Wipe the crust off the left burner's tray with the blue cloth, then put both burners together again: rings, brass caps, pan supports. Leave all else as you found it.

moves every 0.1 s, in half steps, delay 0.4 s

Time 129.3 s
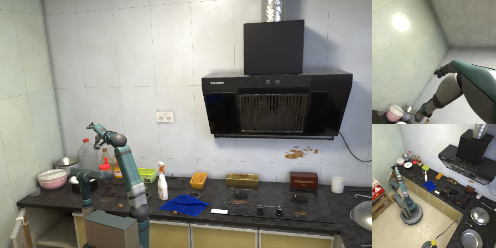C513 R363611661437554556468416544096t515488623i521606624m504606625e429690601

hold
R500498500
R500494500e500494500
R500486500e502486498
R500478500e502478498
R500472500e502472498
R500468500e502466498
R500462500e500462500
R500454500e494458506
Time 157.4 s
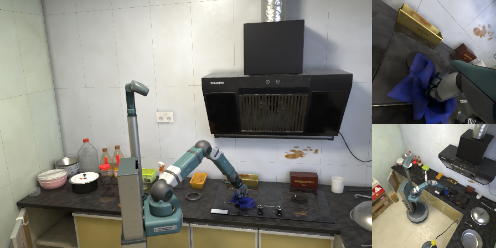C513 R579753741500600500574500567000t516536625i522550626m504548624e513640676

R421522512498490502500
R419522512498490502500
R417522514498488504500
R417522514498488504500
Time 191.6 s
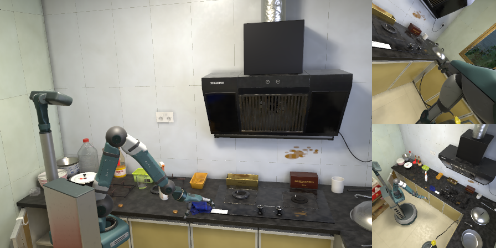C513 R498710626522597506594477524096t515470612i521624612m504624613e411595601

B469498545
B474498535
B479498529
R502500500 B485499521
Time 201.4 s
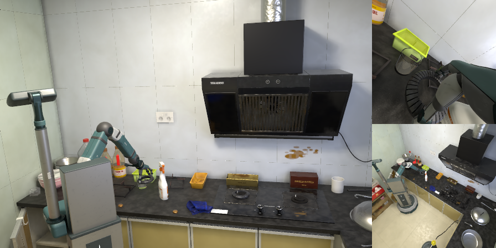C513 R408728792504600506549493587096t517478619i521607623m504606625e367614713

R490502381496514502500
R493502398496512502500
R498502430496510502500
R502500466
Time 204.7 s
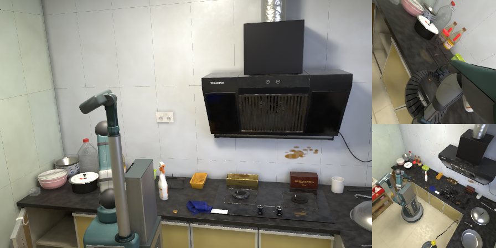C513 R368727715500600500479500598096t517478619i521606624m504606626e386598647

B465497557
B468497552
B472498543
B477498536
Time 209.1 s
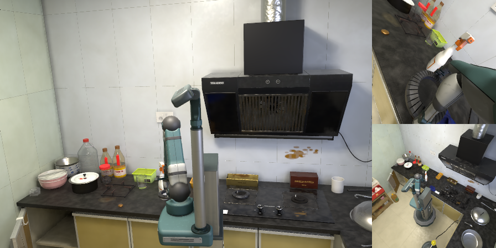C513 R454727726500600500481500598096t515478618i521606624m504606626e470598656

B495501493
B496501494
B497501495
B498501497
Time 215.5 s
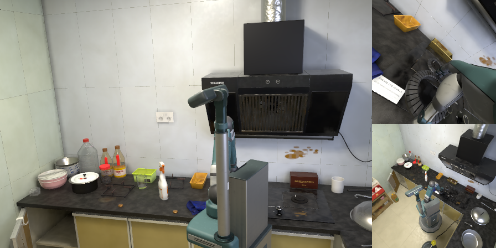C513 R563727711500600500535500594096t516478618i521606624m504606626e538598643

B484501478
B494500492
R498498502
hold
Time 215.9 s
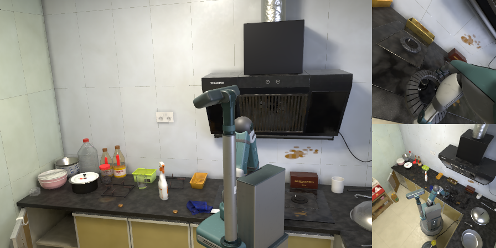C513 R594727693500600500551500586096t516478618i521606624m504606626e559598630

hold
hold
hold
hold
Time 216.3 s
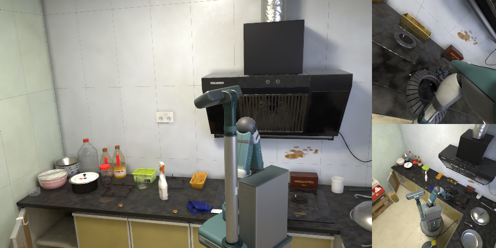C513 R597727691500600500552500585096t516478618i521606624m504606626e564598627

hold
Rt496519505i499470505m502483502
hold
R506500504
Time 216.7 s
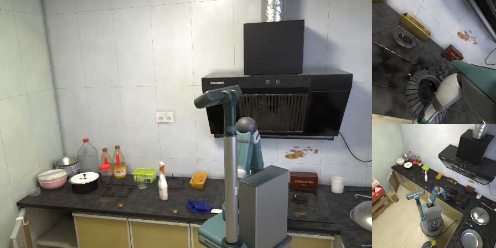C513 R598727691500600500552500585096t516478618i521606624m504606626e564598627

R531506520500504500500
R558512537500508500500
R585518552500510500500
R603520563500512500500t498519505i498472504m500485500
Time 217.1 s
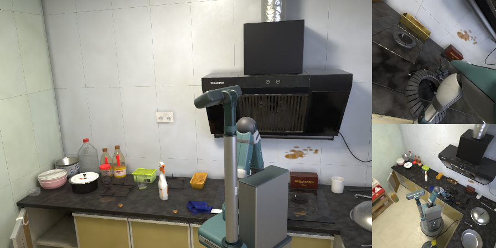C513 R598727691500600500552500585096t515476618i522605625m506605626e564598627

R611522568500512500500
R611522568500510498500
R611522566500508498500
R611520566500508498500
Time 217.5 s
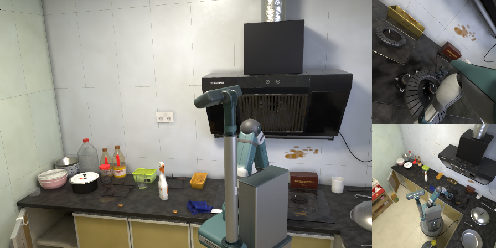C513 R612730700500600500557500582096t514476618i522604625m506604627e570602633

R611520568502508498500
R611522568502508498500t499519505m500485501
R607522564502506498500
R597518559500506498500
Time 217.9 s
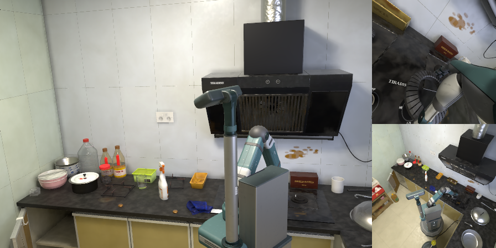C513 R635735714499600499563501578096t514476618i522604625m505604626e583614644

R580514548
R558510535502502498500
R531504518502502498500
hold
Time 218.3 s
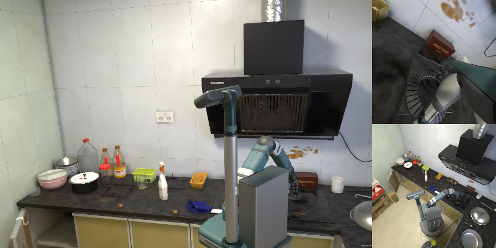C513 R658740729499600499567501574096t515476618i522604625m505604626e594630653

Rt499519505i498472504
hold
R504500504
R515510517504502500500
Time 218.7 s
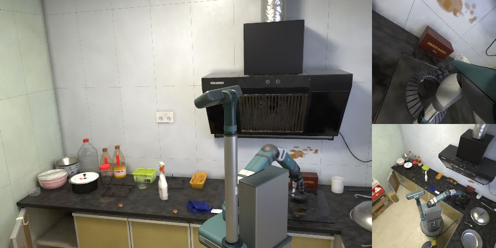C513 R668742735500600500568501573096t515476618i522604625m505604626e600643657

R525522525506506500500
R527532525506506500500
R521536519
R509532510
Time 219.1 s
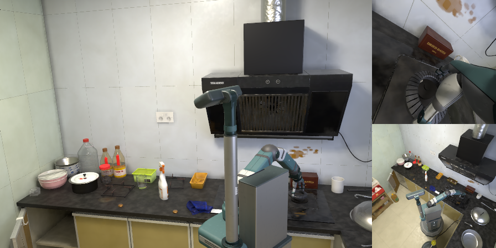C513 R669742736500600500568500573096t516476618i521604625m505604626e600643657

R504524504
R500512500
hold
hold
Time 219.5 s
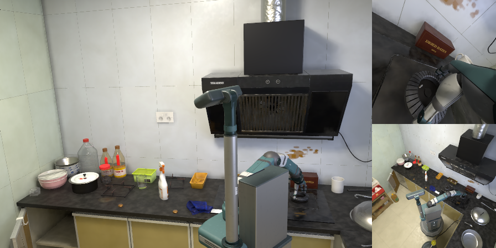C513 R674750741500600503571498571096t516476618i521604625m505604626e603654659

hold
R500498500
Rt499516505i499481504m500490501
R500500500t499504502i500495502m500497501
Rt500499499i500501500m500501500
Rt500497497i500502499m500503498
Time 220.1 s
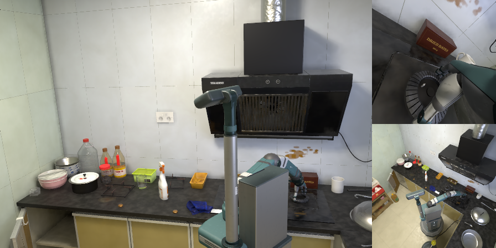C513 R674752741500600503571498571096t516476618i521604625m505604626e603657660

Rt499496497i500505498m500507496
Rt501490491i500520486m500520486
Rt499488486i500525479m500515489
Rt499493493i500517486m500510492
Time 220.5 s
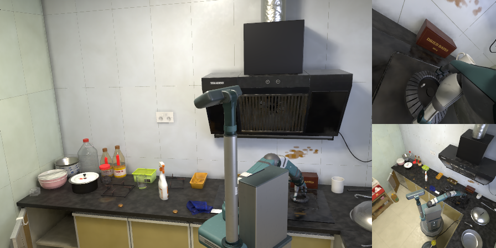C513 R674752741500600504571498571096t517475617i521606624m504606626e603657660

Rt498497497i500506495m500507495
hold
R500494500t500502501i500498502
R500468500
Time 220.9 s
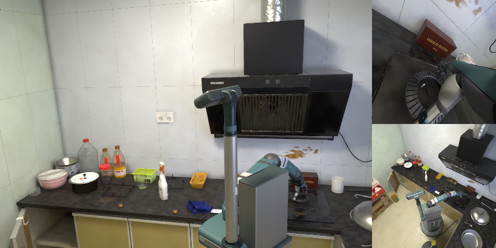C513 R674752741500600504571498571096t517469612i521622614m504621616e603657660

R500444500500502500500
R500430498
R498434498500502502500
R498460500
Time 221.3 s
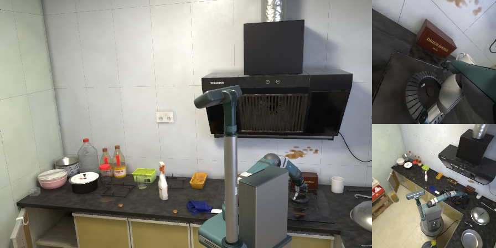C513 R674752741500600503571498571096t515466608i521628609m504628611e603657660

R500486500
R500500500
hold
hold
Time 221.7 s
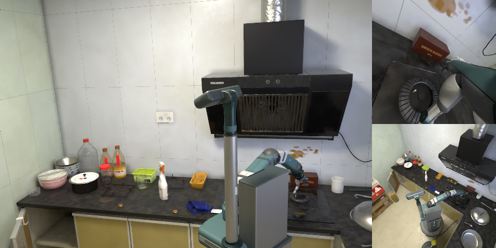C513 R674739741499600504571498570096t516466608i521627609m504628611e602649658

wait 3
R466502496500496500500t500503504i500493506m500492506
R428502494500492500500t500511508i500488509m500487509
R396500493500488500500t500511508i500488509m500487509
R380502490498486500500t500510506i500487508m500488508
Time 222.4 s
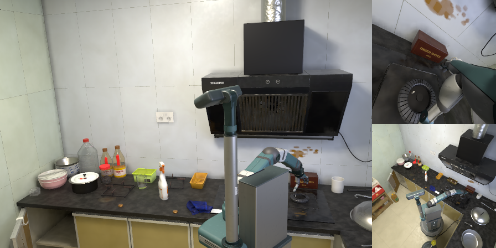C513 R674737741499600504572498570096t516466608i521627609m504628611e602648658

R370502489498484500500i500488507m500489506
R366502489498482500500t500503502i500489506m500488504
R366502489498482500500t500503502i500489504m500488502
R366504489498480500500t500505503i500489502m500490501
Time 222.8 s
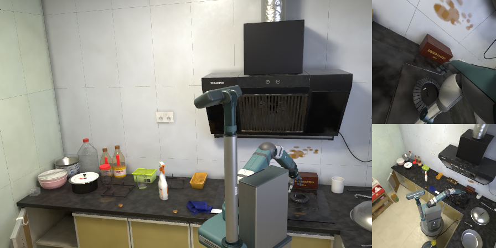C513 R661737740499600504568498573096t516474615i521617617m504617619e596638657

R366504491498480500500t500508505i500489501m500487501
R364502491498480502500t500509504i500489499m500487500
R364502491498478502500t500511503i500489500m500488500
R364502491498476500500t500512502i500490500m500495500
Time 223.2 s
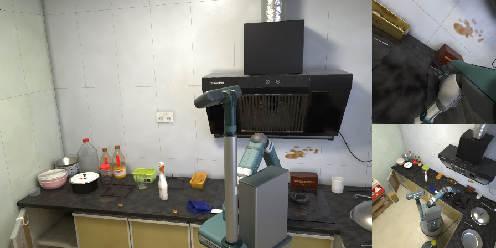C513 R633738737499600503558498582096t516480619i521604625m504603625e585626656

R364504491498476500500t500514501i500494500m500495500
R366502491500476500500
R364502491500474500500t500507499
R364502491498474502500t499508499
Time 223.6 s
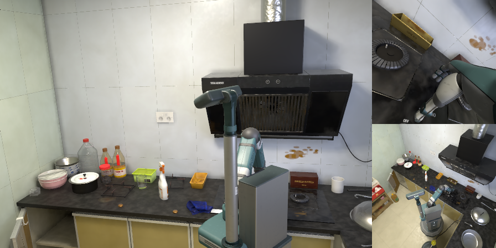C513 R605739734499600502545498590084t515490623i521589625m505588625e573618655

R364504491498472502500t500505500i500495500m500497500
R364504491498472500500t500503500i500500501m499500500
R362504491500470500500t500506500i500496500m500498500
R362502491500470500500t500502500i500503500m500501500
